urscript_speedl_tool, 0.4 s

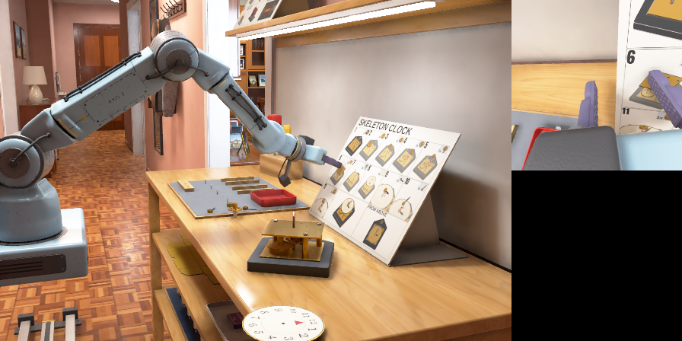R 185 244 1435, 79 40 47, 51 -1 -86, 58. Base. Camera 387, 0 19 98, 100 0 0

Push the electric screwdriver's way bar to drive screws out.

speedl(in_tool([0.000, 0.000, 0.000, 0.00, 0.00, 0.00]), a=5)
rq_move(50)
set_base([0.003, 0.111, 0.000])
